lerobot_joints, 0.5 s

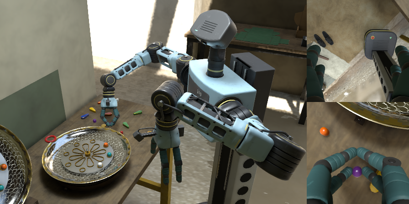R joints 84 81 -101 104 109 -60 24, 435 -321 64, 8 43 -90, 98 -18 0, 0, tips 19 -8 131, 19 5 131, -19 14 131, -19 -17 131. L joints 160 74 -130 117 118 -108 131, 352 323 335, 0 0 -100, 0 -100 0, 112, tips 19 66 131, 19 -66 131, -19 -66 131, -19 66 131. Torso joints 678. Base. Camera 567 944 919, -24 -83 -50, -96 27 1
{"right_j1.pos": 83.8, "right_j2.pos": 81.4, "right_j3.pos": -101.4, "right_j4.pos": 103.6, "right_j5.pos": 109.4, "right_j6.pos": -60.3, "right_j7.pos": 23.7, "right_grip.pos": 0, "right_thumb_x.pos": 18.6, "right_thumb_y.pos": -7.8, "right_thumb_z.pos": 130.8, "right_index_x.pos": 18.6, "right_index_y.pos": 5.0, "right_index_z.pos": 130.7, "right_middle_x.pos": -18.6, "right_middle_y.pos": 13.6, "right_middle_z.pos": 131.0, "right_ring_x.pos": -18.6, "right_ring_y.pos": -16.5, "right_ring_z.pos": 130.7, "left_j1.pos": 160.2, "left_j2.pos": 74.1, "left_j3.pos": -129.8, "left_j4.pos": 117.5, "left_j5.pos": 118.2, "left_j6.pos": -107.8, "left_j7.pos": 131.4, "left_grip.pos": 100, "left_thumb_x.pos": 18.6, "left_thumb_y.pos": 66.1, "left_thumb_z.pos": 131.1, "left_index_x.pos": 18.6, "left_index_y.pos": -66.1, "left_index_z.pos": 131.0, "left_middle_x.pos": -18.6, "left_middle_y.pos": -66.1, "left_middle_z.pos": 131.0, "left_ring_x.pos": -18.6, "left_ring_y.pos": 66.1, "left_ring_z.pos": 131.0, "t1.pos": 678.2, "forward.pos": 0.0, "left.pos": 0.0, "turn_left.pos": 0.0}

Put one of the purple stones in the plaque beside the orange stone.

{"right_j1.pos": 95.4, "right_j2.pos": 64.5, "right_j3.pos": -101.6, "right_j4.pos": 98.6, "right_j5.pos": 111.3, "right_j6.pos": -65.5, "right_j7.pos": 38.8, "right_grip.pos": 0, "right_thumb_x.pos": 18.6, "right_thumb_y.pos": -5.2, "right_thumb_z.pos": 129.3, "right_index_x.pos": 18.6, "right_index_y.pos": 0.8, "right_index_z.pos": 128.7, "right_middle_x.pos": -18.6, "right_middle_y.pos": 8.4, "right_middle_z.pos": 128.9, "right_ring_x.pos": -18.6, "right_ring_y.pos": -12.1, "right_ring_z.pos": 129.1, "left_j1.pos": 161.2, "left_j2.pos": 73.8, "left_j3.pos": -131.0, "left_j4.pos": 117.4, "left_j5.pos": 118.4, "left_j6.pos": -107.5, "left_j7.pos": 131.2, "left_grip.pos": 100, "left_thumb_x.pos": 18.6, "left_thumb_y.pos": 66.1, "left_thumb_z.pos": 131.1, "left_index_x.pos": 18.6, "left_index_y.pos": -66.1, "left_index_z.pos": 131.0, "left_middle_x.pos": -18.6, "left_middle_y.pos": -66.1, "left_middle_z.pos": 131.0, "left_ring_x.pos": -18.6, "left_ring_y.pos": 66.1, "left_ring_z.pos": 131.0, "t1.pos": 677.6, "forward.pos": 0.0, "left.pos": 0.0, "turn_left.pos": 0.0}
